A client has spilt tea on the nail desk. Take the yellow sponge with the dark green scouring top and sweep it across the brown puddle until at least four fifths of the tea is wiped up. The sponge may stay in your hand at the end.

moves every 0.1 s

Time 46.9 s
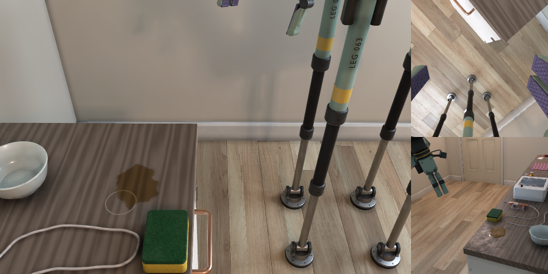C542 R520585411478596483427496569120e586560356

R500500500500500500468
R498501497500499500500
R495502493499498500500
R490505484499495500500
R484508474498491500500
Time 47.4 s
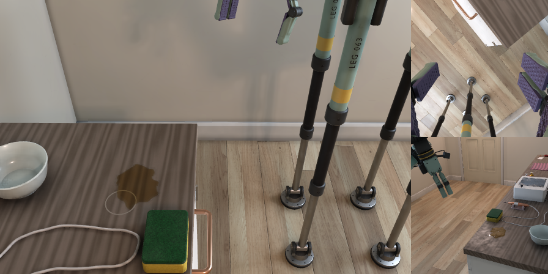C542 R517586407479596481424497565097e586560356

R478510465497488500500
R474512460497486501500e501501499
R473512459497486501500
R473512457496485501500
R472513457496485501500
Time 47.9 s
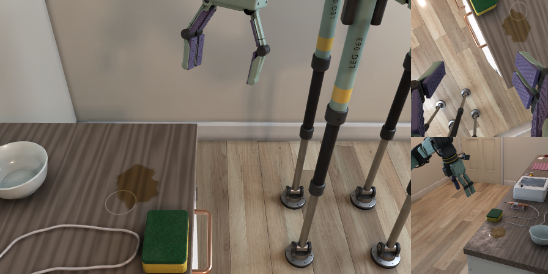C542 R504593385486595471410500543088e585562355

R472514457496485501500e491503503
R472515457496485501500e489503504
R473517458496485501500e486505504
R474522461496486501500e484508504
R475526463496486502500
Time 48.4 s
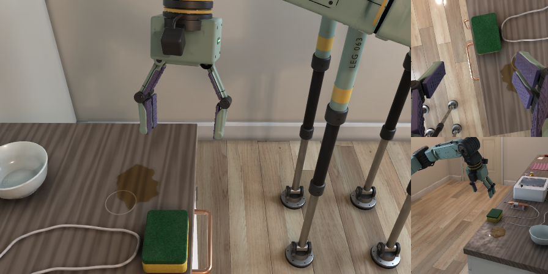C542 R490603363495592462402501517088e578565358

R478528467497487502500
R482529472497489501500
R487525480497492501500
R492517488498494501500
R496509495499497501500
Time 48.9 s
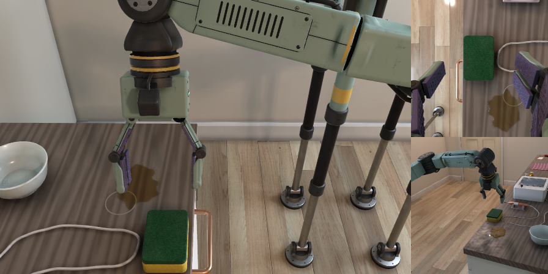C542 R483615352500591458400501500088e570572359

hold
hold
R500501500
R500505499
R500511498
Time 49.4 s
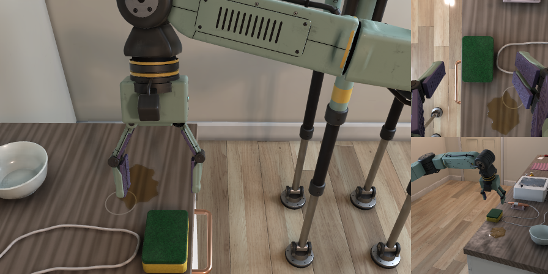C542 R483617351500591458400500500088e570573359

R501520497e503507496
R502529495500501500500e505510494
R503531494
R502530495
R501526496
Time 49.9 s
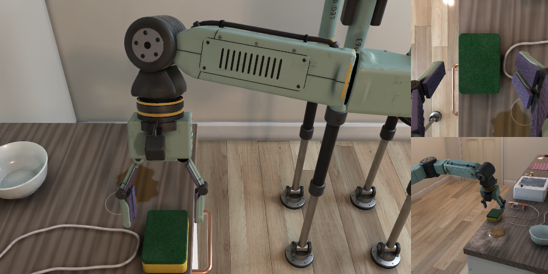C542 R484631349500591458400500501088e572579356

R500523496
R500518497
R500513498
R500507499
hold
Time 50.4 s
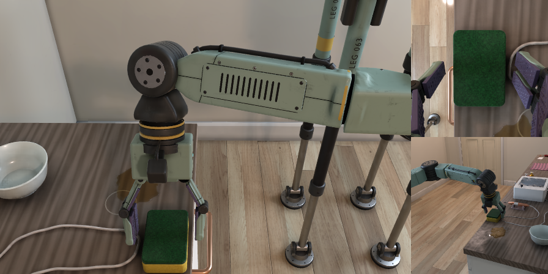C542 R484638348500591458400500501088e572584354

R500500500
hold
R500500500500500500462
hold
hold
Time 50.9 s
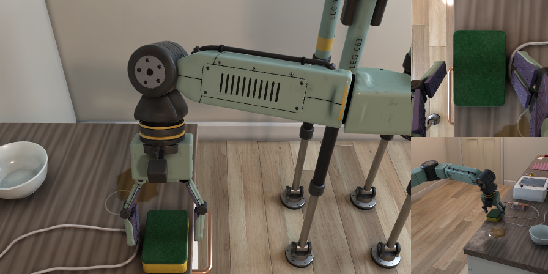C542 R484639348500591458400500501082e572584354

hold
hold
hold
hold
hold
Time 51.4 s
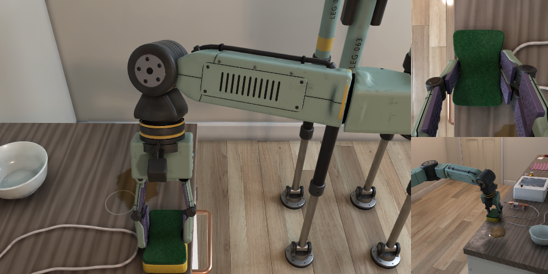C542 R483638348499591458400500501052e572584354

R500500500500501500500
R500496501
R498489504500502500500e500491502
R493480512500505500500
R488475520500509500500
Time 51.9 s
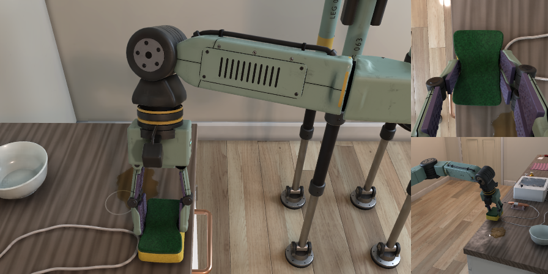C542 R482632351497591458400500507052e572581355

R485479526500513500500
R483487528500516500500
R482495530500517500500
R482498531500518500500e491497507
R481499533500519500500e491498507
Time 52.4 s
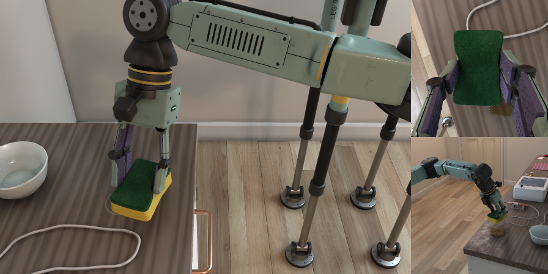C542 R472627367485591461407500537052e567578359

R481499532500518500500e490500507
R481501532501518501500e489502507
R482502531501518501500
R482503532500519500500
R482505532500518500500
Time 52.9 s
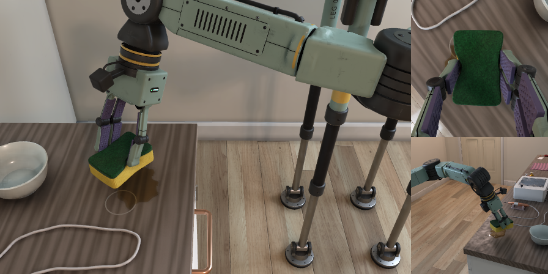C542 R462628384473591468425500566052e561579363

R481509532500515500500
R482512530500512501500
R487513523500509501500e490505508
R493510514500506500500
R497504505
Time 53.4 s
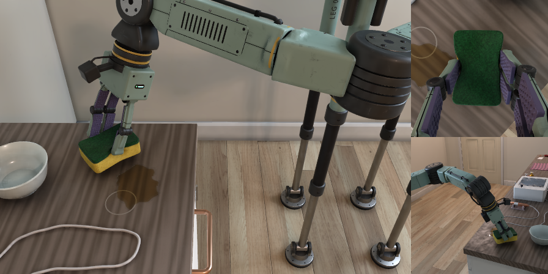C542 R455633396467591473437500578052e555582368

R499502502501501500500
hold
R500500500
R500500500
R502505498
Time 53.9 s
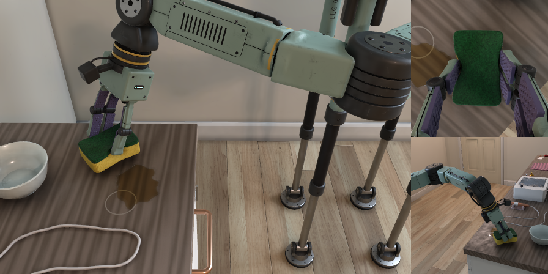C542 R455634396467591474438500578052e555583368

R504510494
R508513489500499500500
R512513484
R516510480
R518505478
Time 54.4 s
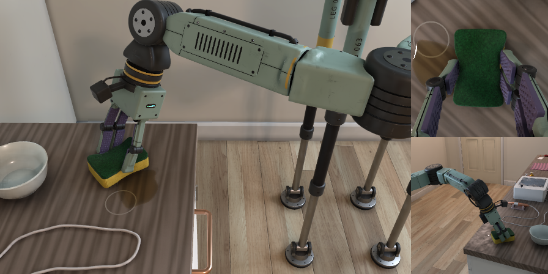C542 R461639389466591474437499578052e560586363

R519503476e521499484
R519503475e522496485
R518502476e520497487
R519502476
R519502476
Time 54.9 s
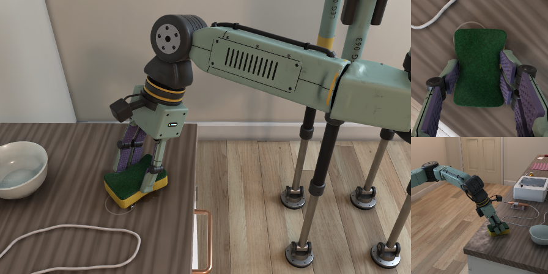C542 R471639377466591474437499578052e571585355

R519502476499500499500
R518501477
R518498477
R518487478
R517475483
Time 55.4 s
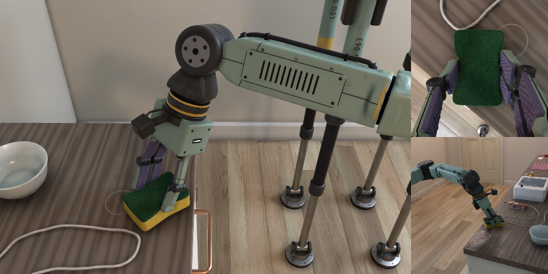C542 R480635365467591474437500578052e583585349

R522464493e522479496
R528461503e524476497
R530462507
R527469509
R519478507
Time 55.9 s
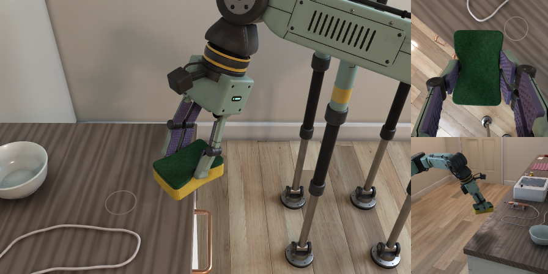C542 R494617367467590473437500578052e595575347

R512486505
R505494503
R502498501
hold
hold
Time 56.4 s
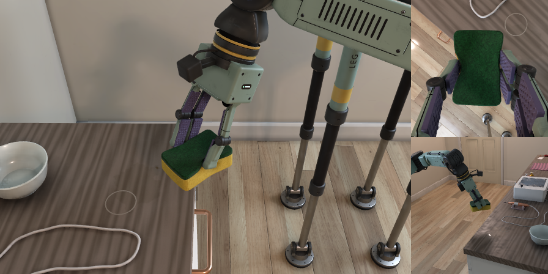C542 R496614368467591473437500578052e597573347

hold
hold
hold
hold
hold
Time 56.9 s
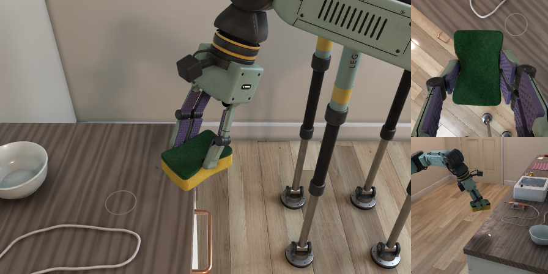C542 R496614368467591473437500578052e597573347

hold
hold
hold
hold
hold
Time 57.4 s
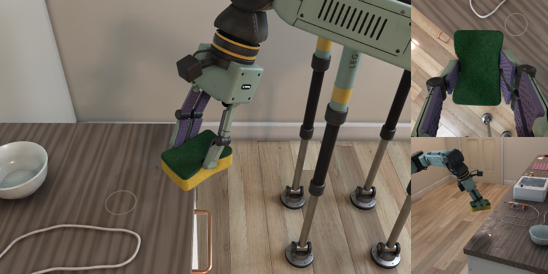C542 R496614368467591473437500578052e597573347

hold
hold
hold
hold
hold
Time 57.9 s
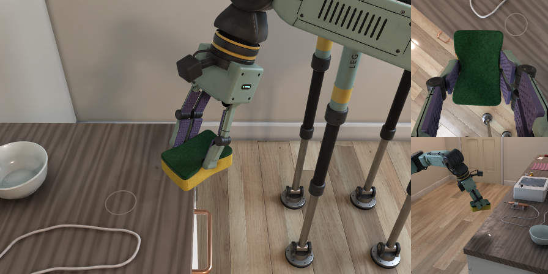C542 R496614368467591473437500578052e597573347

done
